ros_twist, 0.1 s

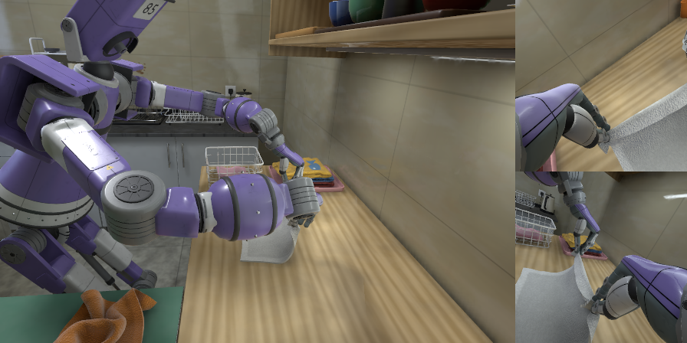R 602 -158 117, -4 37 -93, 55 79 29, 0, tips 17 38 125, 22 53 126, 4 49 125, -13 47 122. L 614 49 117, -6 -11 -99, -99 10 4, 0, tips 15 -39 125, 22 -52 126, 1 -50 125, -13 -47 122. Base. Camera 449 -821 528, 6 92 -38, 100 -5 4

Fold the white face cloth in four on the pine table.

right_twist: {linear: {x: -0.061, y: 0.001, z: -0.008}, angular: {x: -0.13, y: -0.06, z: 0.12}}
right_gripper: {position: 0.000}
right_thumb: {thumb_x: 0.000, thumb_y: 0.000, thumb_z: 0.000}
right_index: {index_x: 0.000, index_y: 0.000, index_z: 0.000}
right_middle: {middle_x: 0.000, middle_y: 0.000, middle_z: 0.000}
right_ring: {ring_x: 0.000, ring_y: 0.000, ring_z: 0.000}
left_twist: {linear: {x: -0.057, y: -0.001, z: -0.006}, angular: {x: 0.02, y: -0.10, z: 0.04}}
left_gripper: {position: 0.000}
left_thumb: {thumb_x: 0.000, thumb_y: 0.000, thumb_z: 0.000}
left_index: {index_x: 0.000, index_y: 0.000, index_z: 0.000}
left_middle: {middle_x: 0.000, middle_y: 0.000, middle_z: 0.000}
left_ring: {ring_x: 0.000, ring_y: 0.000, ring_z: 0.000}
cmd_vel: {linear: {x: 0.000, y: 0.000}, angular: {z: 0.00}}
